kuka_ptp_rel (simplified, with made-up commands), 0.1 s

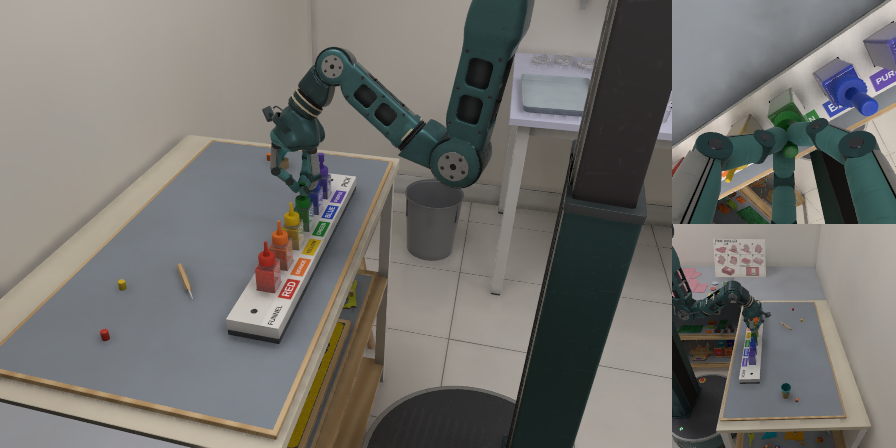R joints 5 -1 126 22 -90 150, 407 11 136, 2 -1 -100, -85 -53 -1, 4, tips 0 -6 149, 11 6 151, -11 6 150. Torso joints 751. Base. Camera -29 949 706, 30 -79 -54, -93 -36 -1

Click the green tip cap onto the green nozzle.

PTP_REL {A1 0.07, A2 -0.16, A3 -0.04, A4 0.06, A5 0.18, A6 -0.13}
GRIP(19.7)
SET_index({index_x 0.6, index_y -1.3, index_z 0.3})
